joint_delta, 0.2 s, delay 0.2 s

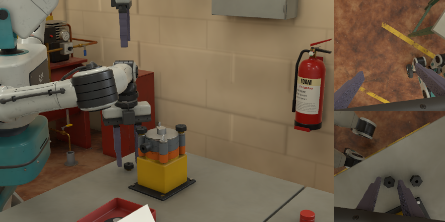R joints 103 19 -98 107 -79 83 -17, 381 -27 29, 0 0 -100, 97 24 0, 42. L joints 3 136 10 86 136 -102 5, 351 445 296, 0 0 -100, 0 -100 0, 128. Torso joints 229. Camera 484 -1299 572, 1 95 -30, 100 -1 -2

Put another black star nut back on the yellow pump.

R488499488502485487529460
